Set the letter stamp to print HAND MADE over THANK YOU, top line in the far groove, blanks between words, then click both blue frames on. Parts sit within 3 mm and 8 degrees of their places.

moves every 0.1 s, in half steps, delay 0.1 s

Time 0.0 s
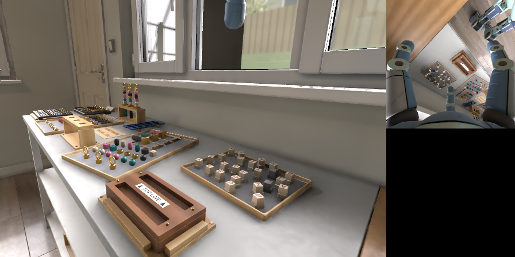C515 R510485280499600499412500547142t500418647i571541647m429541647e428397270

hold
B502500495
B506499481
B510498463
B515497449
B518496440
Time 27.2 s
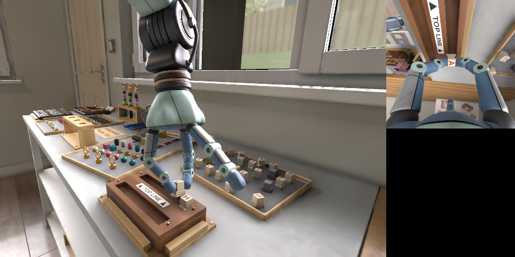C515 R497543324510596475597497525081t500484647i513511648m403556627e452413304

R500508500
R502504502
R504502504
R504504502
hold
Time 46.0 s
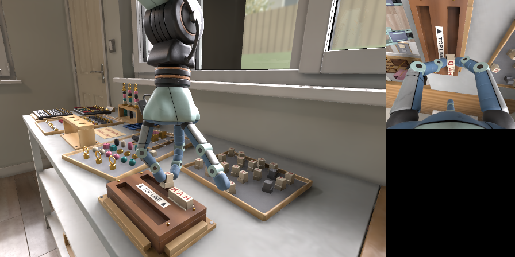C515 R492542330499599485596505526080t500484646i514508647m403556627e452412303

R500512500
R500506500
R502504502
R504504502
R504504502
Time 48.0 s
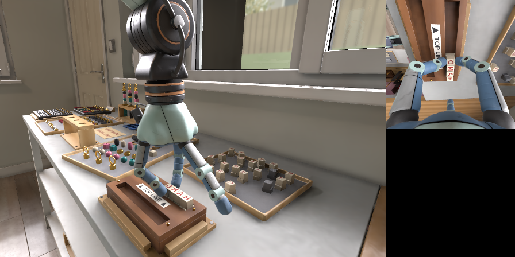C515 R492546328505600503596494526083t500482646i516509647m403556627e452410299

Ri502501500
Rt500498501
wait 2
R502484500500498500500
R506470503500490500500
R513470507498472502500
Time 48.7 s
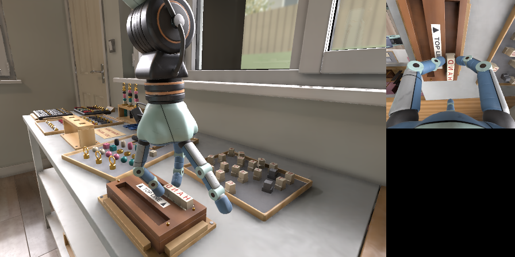C515 R493545328505600503596494527087t500479647i518510647m403556627e451409299

R525480515496454502500
R540488524496440500500
R551490531496432500500
R563492537496430502500
R568494541496430502500
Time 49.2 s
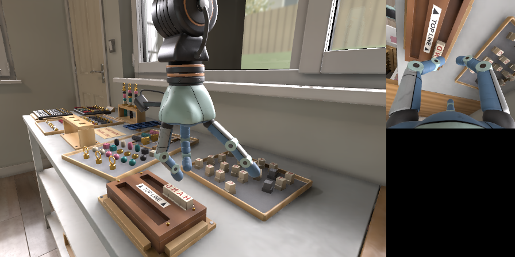C515 R501540333504600502575496567087t500479647i518510647m403556627e453411299

R574496544498430500500
R580500548498428500500
R581502549498430500500
R583504549498430500500
R585508551500434500500
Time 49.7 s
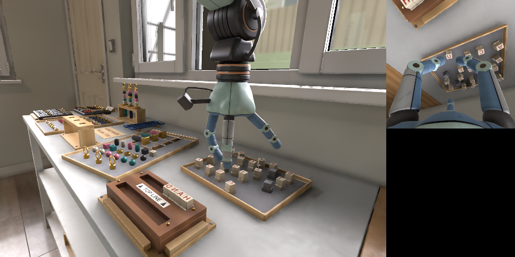C515 R522539346501600500517499599087t500479647i518510647m403556627e465423306

R587512551500442500500
R585514549500466500500
R580516544500488498500
R567520535
R551520527
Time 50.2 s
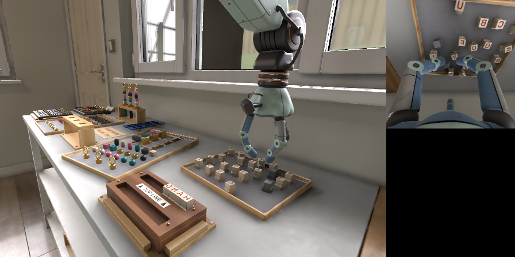C515 R544542359499600499476501597087t500479647i518510647m403556627e478446314

R532520517
R517518510
hold
R502502500
hold
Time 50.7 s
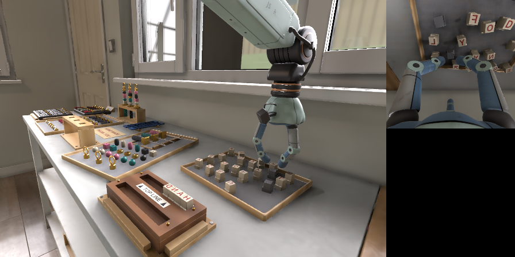C515 R552547363500600500476500597087t500479647i518510647m403556627e483461316

hold
hold
R498508498500496500500
R496516498500494500500
R498522498500496500500
R500526500
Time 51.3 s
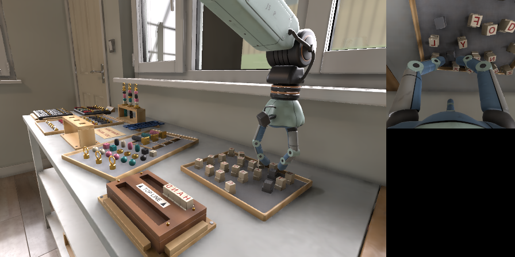C515 R552549363500600500474500597087t500479647i518510647m403556627e483460316

R500522500
R500512500
hold
R500502500
hold
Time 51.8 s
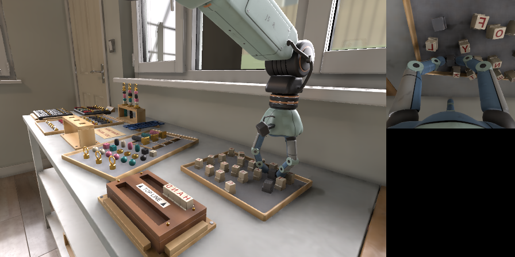C515 R552553363500600500473500596087t500479647i518510647m403556627e484463317

R500500500
Rt500502500i498499500
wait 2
Rt500502500i498499500
Rt500503500i498499500
Ri498499500
Rt500503500i498499500
hold
Rt500503500i497498499
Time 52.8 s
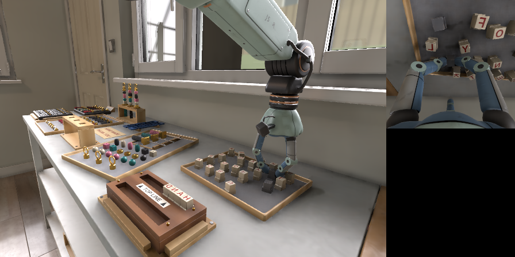C515 R552553363500600500473500596081t500483647i515509647m403556627e484463317

Rt500504499i496497498
hold
Ri497496498
Rt500502498
R500496500t500501498i498495498
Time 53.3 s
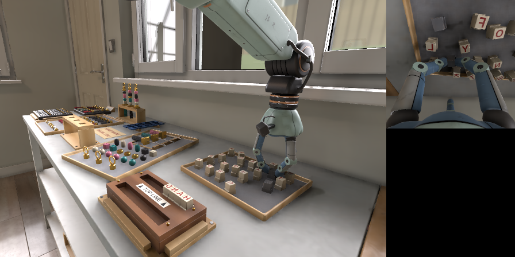C515 R552553363500600500473500596080t500485647i514509647m403556627e484463317

R500480500
R498464498500502500500
R483452492498520502500
R464452482496542502500
R441458472496558502500
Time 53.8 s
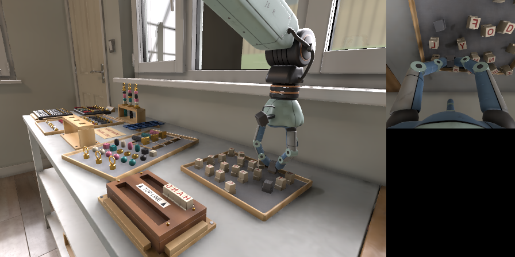C515 R550547362500600499480501598080t500484646i514508647m403556627e482457316

R421468464494568501500
R404476456492572501500
R394482453492570501500
R388486450492570499500
R386490450490568499500
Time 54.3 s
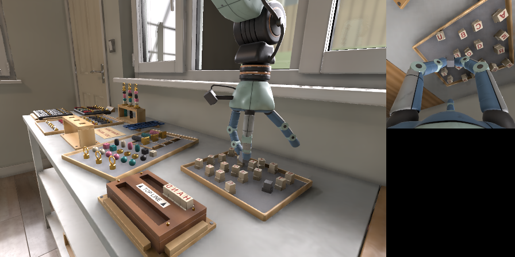C515 R528538351498600494540506591080t500484646i514508647m403556627e469431311

R386496450490568499500
R390498453490570497500
R408502460490564497500
R423504466490560497500
R446506476492548497500
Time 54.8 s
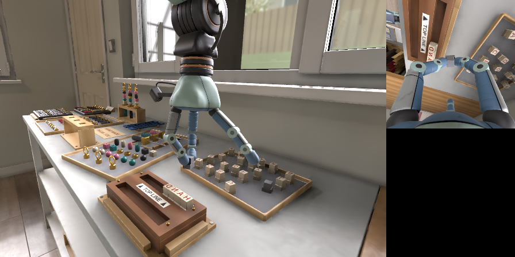C515 R499537338497599488587509549080t500484646i514508647m403556627e454414305

R459506484494538497500
R473508489496526500500
R483510492498516500500
hold
hold
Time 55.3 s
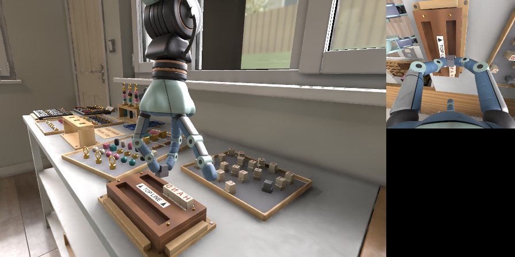C515 R488539333495599485598508518080t500484646i514508647m403556627e450411303

hold
hold
hold
R502510500496500500500
R502520502494498499500
R502520502
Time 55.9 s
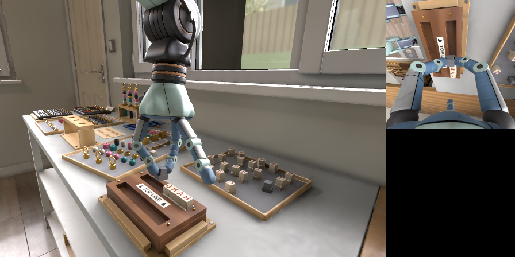C515 R488541333495598483598508518080t500484646i514508647m403556627e451412304

R502516500498500500500
R502510498
R500506500
R502504502
R504504502
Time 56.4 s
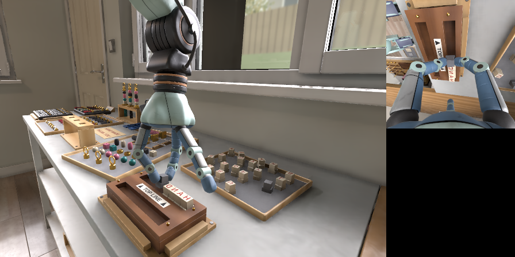C515 R489544333495598481598508518080t500484646i514508647m403556627e453414307

R504504502
R500504500502500498500
R496506496507500493500
R497508492513500487500
R499508490517500488500
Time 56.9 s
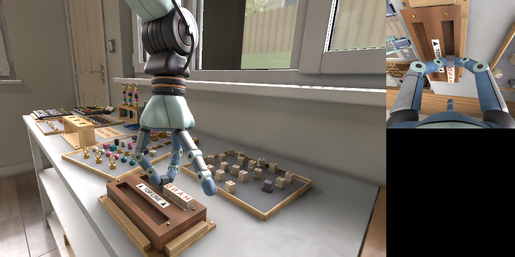C515 R489545333499599485598504518080t500483646i513508646m403556627e453414306

R501506488517500492500t500502501i500500501
R503506492514500499500t500503500i499500501
R502504496512500505500i498500500
Ri497499499
R502500500502500502500t500503500
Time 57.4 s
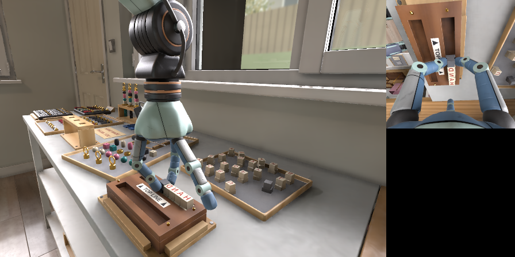C515 R489546331501600498598499518080t500484647i514509648m403556627e452411302

hold
hold
Rt500498500i502501500
hold
hold
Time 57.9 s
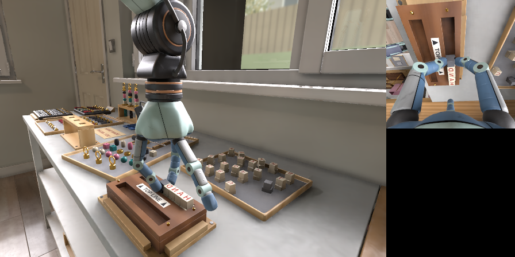C515 R489546332501600498598500518081t500483648i515509648m403556627e452411302

Rt500498500
hold
Rt500498499
Rt500498500i501500500
Rt500498500i502500500
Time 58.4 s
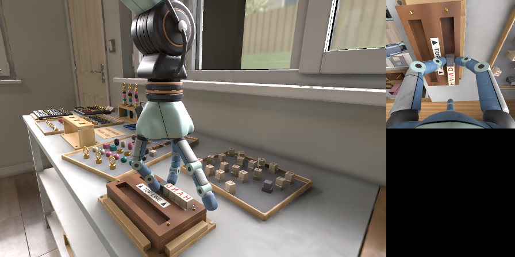C515 R489546332501600498598500518084t500481647i516510648m403556627e452411302

Rt500498500i502501500
hold
Rt500500499
hold
R500498500
R502482502500504500500
R505466511500510500500i501500499
R515466532500530500500
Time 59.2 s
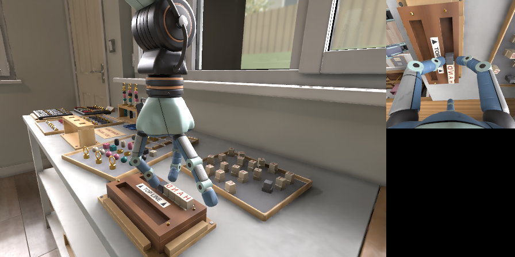C515 R490544332501600499599500516087t500479646i518511648m403556627e451411301

R529474555502550500500i500500499
R544484583502560500500
R552494598502562500500
R555502606502562500500
R555508606502562500500
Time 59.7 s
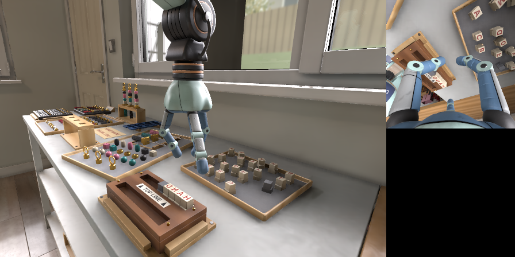C515 R500539352500600499594499467087t500479646i518511646m403556627e454415307

R550514598502558500500
R545518587502554500500
R533520568502548498500
R523522549502540498500
R515522530502526498500
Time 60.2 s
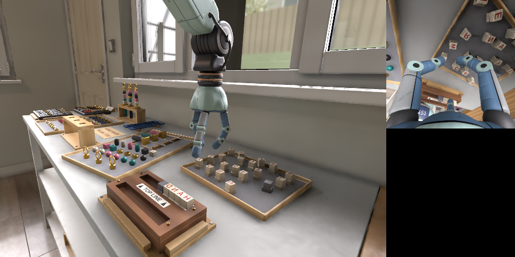C515 R512543375500600499567500425087t500479646i518511646m403556627e462433320

R509522515502514500500
hold
R500504500
hold
R500500500
